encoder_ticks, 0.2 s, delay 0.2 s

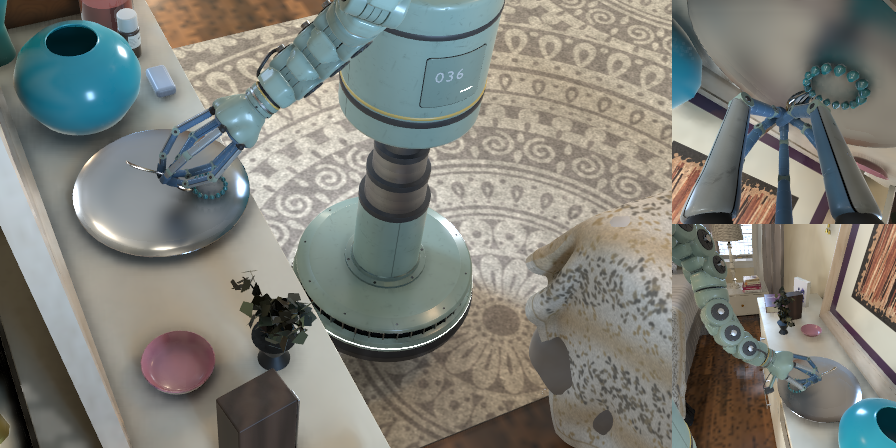R joints 70 21 -25 34 38 -18 -32, 138 -552 45, -3 -80 -59, 95 -21 23, 0, tips 0 -4 187, -10 3 180, 3 4 190, -5 8 192, -10 -3 193. Torso joints 228. Camera 1287 -854 1275, -58 32 -75, 42 90 6
2848,2285,1766,2430,2481,1848,1680,0,0,-4,187,-10,3,180,3,4,190,-5,8,192,-10,-3,193,228

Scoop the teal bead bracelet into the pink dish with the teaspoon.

2820,2275,1777,2439,2463,1849,1698,0,0,5,189,-2,1,185,1,1,187,-1,2,191,-2,0,190,228
